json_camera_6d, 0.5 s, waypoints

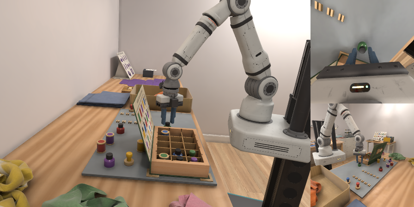R 56 78 954, -6 96 28, 88 -8 47, 34. Camera 402, 7 -96 -29
{"arm": {"position": [0.056, 0.078, 0.954], "rotation": [-0.470, -0.281, 0.837, 0.880, -0.080, 0.467], "gripper": 0.034}}

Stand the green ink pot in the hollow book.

{"arm": {"position": [0.056, 0.080, 0.955], "rotation": [-0.477, -0.280, 0.833, 0.876, -0.082, 0.475], "gripper": 0.000}}
